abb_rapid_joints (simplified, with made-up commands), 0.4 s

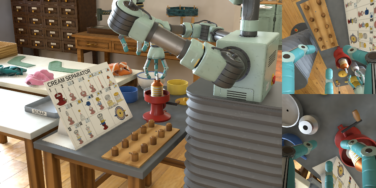R joints 92 44 -85 96 -127 118 77, 522 -248 176, -1 1 -100, -42 91 1, 58, tips 0 -37 147, 32 18 146, -32 19 147. L joints 119 28 -85 97 -109 131 38, 437 108 382, 0 0 -100, 98 19 0, 67, tips 0 42 146, 36 -21 146, -36 -21 147. Torso joints 274. Base. Camera -263 1374 675, 45 -84 -32, -88 -47 0
T_ROB_R: MoveAbsJ [92.3,43.8,-85.3,95.6,-127.3,118.0,77.3], v10, fine, tool0;
T_ROB_R: g_MoveTo 57.8;
T_ROB_R: Set_thumb [0.0,-37.3,146.8];
T_ROB_R: Set_index [31.7,17.9,146.3];
T_ROB_R: Set_middle [-31.9,18.7,147.0];
T_ROB_L: MoveAbsJ [119.5,27.6,-85.3,97.0,-108.6,130.5,37.6], v10, fine, tool0;
T_ROB_L: g_MoveTo 67.2;
T_ROB_L: Set_thumb [0.0,41.7,146.2];
T_ROB_L: Set_index [36.0,-20.5,146.4];
T_ROB_L: Set_middle [-36.2,-20.6,146.8];
Set_torso [274.0];
Set_base [0.0,0.0,0.0];

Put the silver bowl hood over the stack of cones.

T_ROB_R: MoveAbsJ [87.5,46.1,-87.0,84.0,-127.7,110.5,67.1], v300, fine, tool0;
T_ROB_R: g_MoveTo 57.3;
T_ROB_R: Set_index [31.7,17.9,146.2];
T_ROB_R: Set_middle [-31.7,18.7,147.1];
T_ROB_L: g_MoveTo 67.7;
T_ROB_L: Set_thumb [0.0,41.9,146.3];
T_ROB_L: Set_index [36.3,-20.2,146.4];
T_ROB_L: Set_middle [-36.5,-21.2,146.8];
Set_base [0.0,-0.1,0.0];
